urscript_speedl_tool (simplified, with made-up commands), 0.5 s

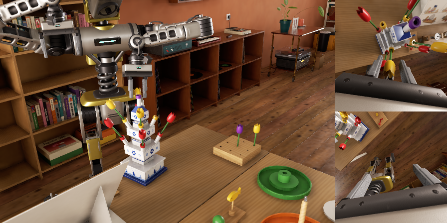R -420 269 1215, 0 100 0, -94 0 -33, 110. L -132 440 1177, 0 93 -36, -93 -14 -34, 44. Base. Camera 1505, -1 40 92, 100 3 0

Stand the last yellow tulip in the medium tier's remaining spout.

right: speedl(in_tool([0.000, 0.000, 0.000, 0.00, 0.00, 0.00]), a=5)
right: rq_move(0)
left: speedl(in_tool([0.002, -0.091, -0.112, 0.03, -0.01, -0.04]), a=5)
left: rq_move(154)
set_base([0.000, 0.000, 0.000])
